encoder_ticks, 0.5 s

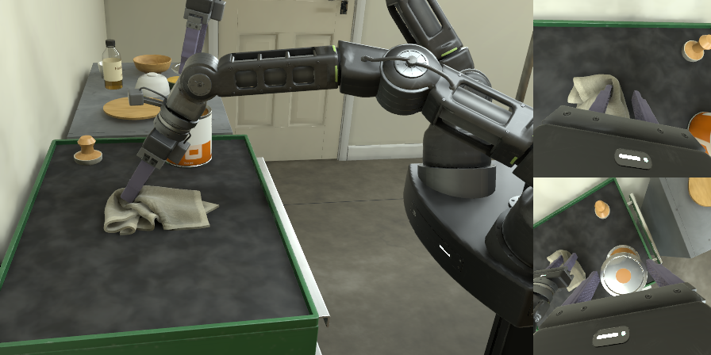R joints -5 25 -9 61 -18 80 9, 611 -328 1182, 20 -5 -98, -23 -97 0, 102. L joints 129 -83 111 47 -125 -53 172, 731 -128 996, 48 -15 -86, -30 -96 0, 45. Torso joints 595. Camera 675 813 1489, -18 -87 -45, -98 18 5
1991,2336,1943,2748,1844,2962,2154,102,3513,1104,3311,2580,621,1445,4002,45,595

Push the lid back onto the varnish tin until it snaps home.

2013,2367,1939,2783,1850,2891,2154,92,3370,1250,3296,2849,602,1468,3890,80,594
